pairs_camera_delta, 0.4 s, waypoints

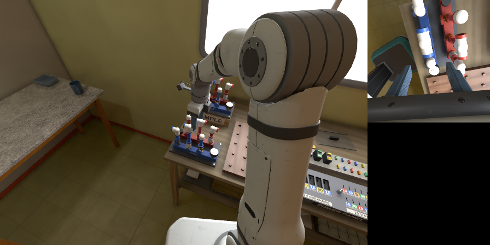R 60 -6 722, 0 70 72, 49 -62 61, 59. Base. Camera 743, 0 -70 -72

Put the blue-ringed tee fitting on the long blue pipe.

position x=+94 y=+18 z=-36 rotation rx=-0.4 ry=+9.1 rz=+9.0 grip=+11 | base forward=+0 left=+0 turn_left=+0.0
